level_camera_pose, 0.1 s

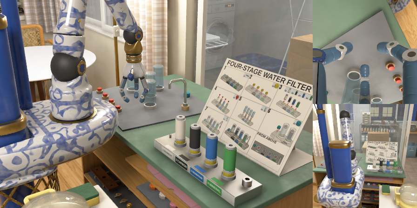R -90 539 1365, 0 100 -1, -82 0 57, 48, tips 0 -32 146, 28 16 146, -27 16 146. Base. Camera 659, 0 38 92, 100 1 0
R477635591500600499418500557048t500500500i500500500m500500500 B500500500

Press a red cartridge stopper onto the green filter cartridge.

R469638603499600500409499542047t500501500
